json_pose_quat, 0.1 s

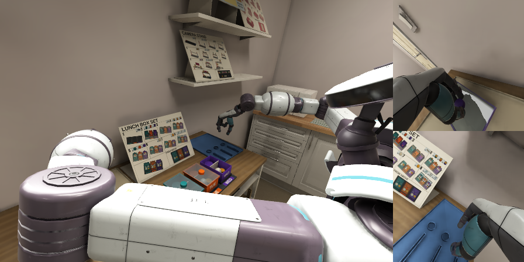R 753 -394 155, 0 0 -100, 100 5 0, 26, tips 21 26 153, 22 90 155, 8 54 93. L 917 451 73, 1 1 -100, -53 -85 -1, 20, tips 21 -36 153, 34 -76 155, 9 -78 154. Base. Camera 178 552 628, 60 -69 -41, -73 -68 7
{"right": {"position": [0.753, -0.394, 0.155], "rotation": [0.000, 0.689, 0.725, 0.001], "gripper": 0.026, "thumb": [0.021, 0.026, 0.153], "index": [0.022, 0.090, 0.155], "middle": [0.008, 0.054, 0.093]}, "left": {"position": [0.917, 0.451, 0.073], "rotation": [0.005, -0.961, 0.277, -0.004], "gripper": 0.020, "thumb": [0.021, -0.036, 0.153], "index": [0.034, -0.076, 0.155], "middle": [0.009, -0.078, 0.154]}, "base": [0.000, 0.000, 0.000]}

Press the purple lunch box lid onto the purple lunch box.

{"right": {"position": [0.752, -0.394, 0.155], "middle": [0.009, 0.054, 0.092]}, "left": {"position": [0.883, 0.399, 0.085], "rotation": [0.001, -0.941, 0.339, -0.002], "gripper": 0.005, "thumb": [0.022, -0.047, 0.151], "index": [0.033, -0.072, 0.153], "middle": [0.009, -0.073, 0.153]}}
